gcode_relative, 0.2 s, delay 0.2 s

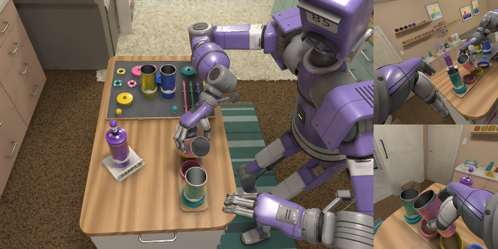R 447 62 141, 2 48 -87, 99 11 8, 54, tips 16 12 125, 24 81 126, 6 82 125, -10 42 56. L 382 320 222, 21 -36 -91, -80 47 -37, 96, tips 15 12 123, 21 -106 124, 4 -106 125, -13 -107 122. Base. Camera 622 542 849, -18 -62 -76, -97 23 5

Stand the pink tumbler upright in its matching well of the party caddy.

T1 G91 G1 X1.6 Y2.6 Z-0.6 A7.6 B1.1 C-1.4 S39.7
T1 M100 (ring) 0.0 1.0 0.1
